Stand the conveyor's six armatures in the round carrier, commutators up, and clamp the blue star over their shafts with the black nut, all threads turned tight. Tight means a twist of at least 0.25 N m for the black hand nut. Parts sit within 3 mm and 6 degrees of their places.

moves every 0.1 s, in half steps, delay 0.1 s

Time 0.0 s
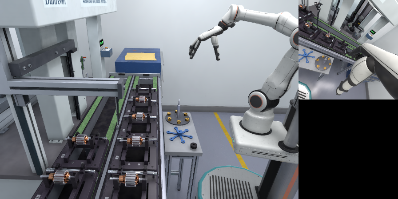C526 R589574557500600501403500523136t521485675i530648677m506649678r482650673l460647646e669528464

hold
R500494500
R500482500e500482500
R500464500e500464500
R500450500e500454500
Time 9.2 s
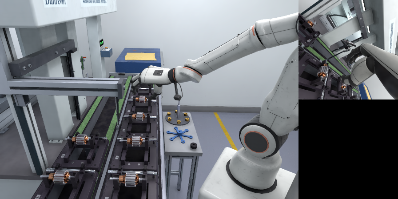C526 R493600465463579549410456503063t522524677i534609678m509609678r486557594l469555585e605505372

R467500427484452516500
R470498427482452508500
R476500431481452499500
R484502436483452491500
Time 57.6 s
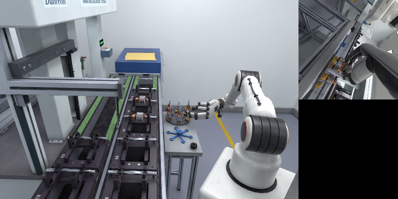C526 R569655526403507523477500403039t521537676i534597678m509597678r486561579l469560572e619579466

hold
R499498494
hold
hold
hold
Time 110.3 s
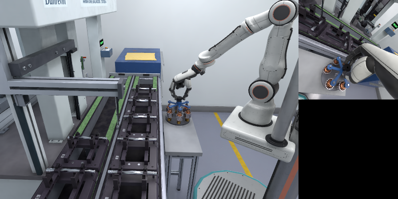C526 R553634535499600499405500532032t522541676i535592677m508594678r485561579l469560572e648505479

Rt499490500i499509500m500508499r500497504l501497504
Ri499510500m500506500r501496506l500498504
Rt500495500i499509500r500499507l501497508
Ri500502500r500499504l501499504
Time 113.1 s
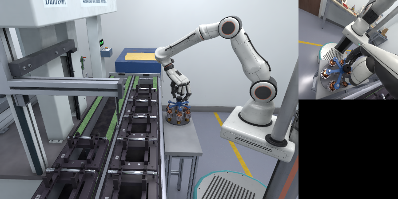C526 R552635536500600498594500466046t521533676i534600678m509600678r486557594l469555584e601522503

R498498497502406499500t500511500i500489500m500488500
R501496497502452499500t500503499i500498499m500498499
R500496500503486501500t501511497i499495498m499495497r500500497l501501498
Rt502524492i498489496m499489495r500500496l501501496
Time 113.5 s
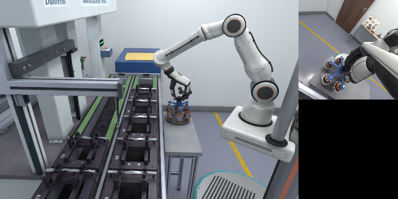C526 R552635535501600498600499508031t521540676i534593678m509593678r486557594l470555584e603520496

Rt503533488i498483495m499483493r500500496
R503496501502522499500t503531489r500500496l501501496
R505496501502568499500i498483495m500483493r500500496l501501497
R505496501501604502500r500500496l501501497
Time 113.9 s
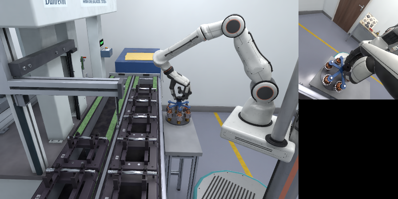C526 R552635536501600500597499476027t521543676i534591677m509591677r486557587l470557578e601521499

R505496501498616501500t503531489r500501496l500501497
R507496500497618502500m499484494r500501496l500501497
R507496500497618502500
R507496500497618502500r499501496l500501497
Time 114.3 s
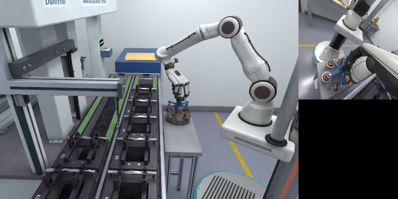C526 R552635536500600501552500415027t521542676i534590677m508591677r486558584l470558575e605522509

R506496499497618502500
R506496499497620502500
R505496497498618501500t504532489r500502498l500501499
R504496495498618501500
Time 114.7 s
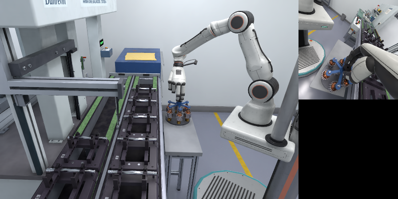C526 R552635536501600500468500405027t520542676i534590677m508591677r486559581l469559573e619515508

R504496495499622503500
R502496496501618502500r499502499
R501496495503608501500
R501498495503600501500
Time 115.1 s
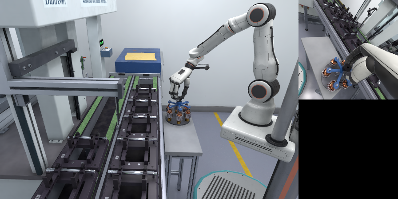C526 R553635535502600499404501473027t521542676i534590677m508591677r485561579l469560572e636507493

R502498496504580502500
R502496496504562502500
R502498496503554501500
R501498495502552499500t504530490i497486496m500485494
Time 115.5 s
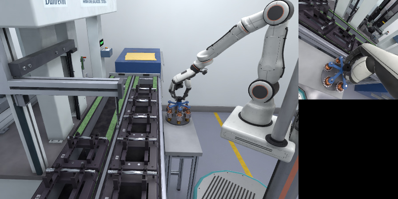C526 R553635535501600499402502520027t521543676i534590677m508591677r485561579l469560572e645505482

R500498496503538501500t502515496i499493498m500493497
R501498497503516501500t500499500i501500500m500499500
Ri501501500m500501500
R501498497500496500500t500499500i500502500m500501500
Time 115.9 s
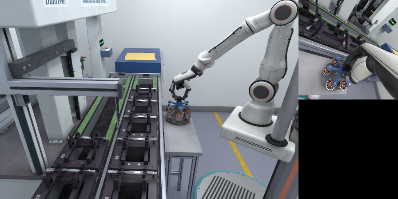C526 R553635535501600499405501532030t520540676i535592678m508592678r485561579l469560572e647505480

R503498498500480500500t501499500i499502500m500502500
R503498501500458500500t501497500i500503500m500503500
R501500502500446500500t501492500i500507500m500507499r500499502l500500503
R501500502498444501500i500507500m501508499r500497509l501497507
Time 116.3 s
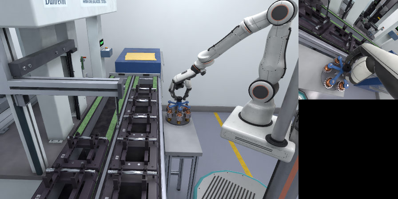C526 R553635534501600500400501501041t521535676i534597678m508598677r485560581l468560574e644505483

R501500502498432501500i500505500m501506500r500498506l502495507
R502500503498414501500m501502500r501496506l501497507
R502500503497402499500m500499501r501498505l500500502
R502500503497390499500l500500503
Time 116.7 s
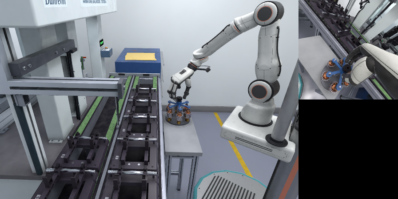C526 R552634535500600501415500447048t521532676i534601678m509602677r486556589l469556581e633508495

R502502503497384499500r500500503l501500503
R502502503499382498500t500500501r500500503
R502502503499382498500r499501502
R501502502501384497500r499501502
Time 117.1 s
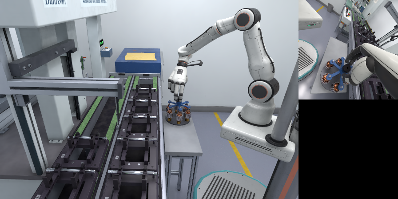C526 R553634536498600500487500401048t521532677i534601678m509601678r486556593l470556584e617516509

R500502500501384497500
R499500498501386495500
R499500498502384496500
R497500499503384498500
